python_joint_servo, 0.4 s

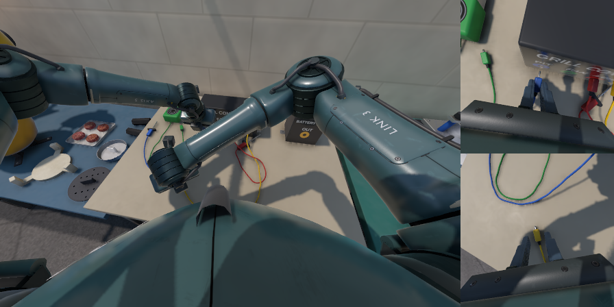R joints 91 -8 -110 102 -120 69 -86, 354 139 49, 38 18 -91, 43 -90 -1, 30. L joints 98 19 -119 86 -103 50 -119, 576 61 62, 40 -11 -91, -25 -97 0, 13. Torso joints 417. Base. Head -4 52. Camera 104 -6 488, 62 -5 -79, -7 -100 0
right.servo_j([1.595, -0.132, -1.925, 1.789, -2.088, 1.209, -1.493])
right.gripper.move(0.030)
left.servo_j([1.719, 0.336, -2.081, 1.495, -1.791, 0.868, -2.083])
left.gripper.move(0.013)
torso.move(0.417)
base.move(0.000, 0.000, 0.000)
head.move(-0.074, 0.904)

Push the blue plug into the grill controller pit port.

left.servo_j([1.704, 0.316, -2.071, 1.437, -1.765, 0.865, -2.130])
left.gripper.move(0.000)
